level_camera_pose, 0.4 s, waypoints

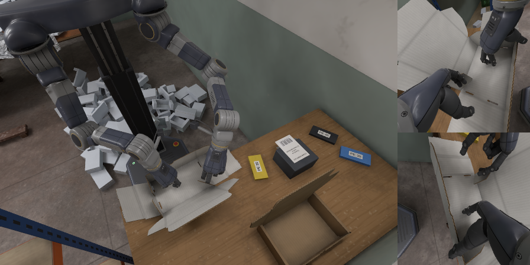R -204 766 363, -38 92 14, 86 40 -33, 95, tips 17 -13 123, 23 96 127, 6 99 125, -10 41 59, -22 41 54. L -21 733 379, -13 97 21, 27 -17 95, 59, tips 15 -9 125, 24 -83 126, 6 -83 125, -10 -40 66, -21 -39 59. Base. Camera 1643, -6 79 61, 100 8 0
R449692341462592514586540467095t500500500i500500500m500500500r500500500l500500500 L495683345487597521527483595059t500500500i500500500m500500500r500500500l500500500 B500500500

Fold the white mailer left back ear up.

R448694341461591515585542468080t498509503i501503499m500499501l501500501 L493687337491596525536480591061i499499500m500498501r500499500l500500499
